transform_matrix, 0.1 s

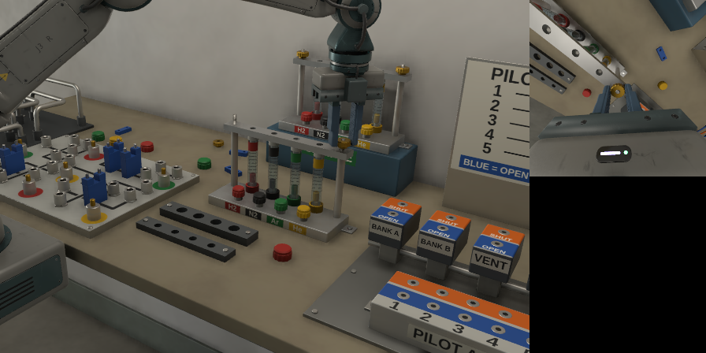R 524 -442 1023, 1 0 -100, 74 -68 0, 26. Base. Camera -357 -849 1369, 77 49 -40, 55 -83 3
matrix: 0.676 0.737 0.006 0.524 0.737 -0.676 0.000 -0.442 0.004 0.005 -1.000 1.023; gripper: 0.026
base: 0.000 0.000 0.000

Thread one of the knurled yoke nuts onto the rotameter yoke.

matrix: 0.954 0.301 0.005 0.524 0.301 -0.954 -0.003 -0.442 0.004 0.004 -1.000 1.022; gripper: 0.001
